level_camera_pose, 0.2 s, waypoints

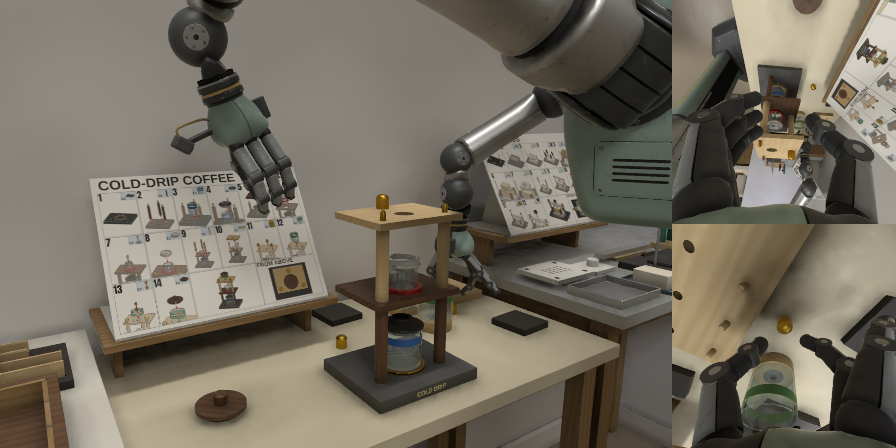R 281 399 1189, -1 100 0, 95 0 -32, 37, tips 0 -28 145, 23 98 134, 0 26 146, -23 103 129. L -107 104 759, 32 93 20, -53 0 85, 50, tips 0 35 145, 23 -33 146, 0 -33 147, -23 -33 147. Base. Camera 466, 0 20 98, 100 1 0
R570600547499600500595500468037t500500500i500500500m500500500r500500500 L473526440532593520447500585050t500500500i500500500m500500500r500500500 B500500500

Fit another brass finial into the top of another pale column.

R570604547500600500595500469030t500504499i500504496m500495499r500499501
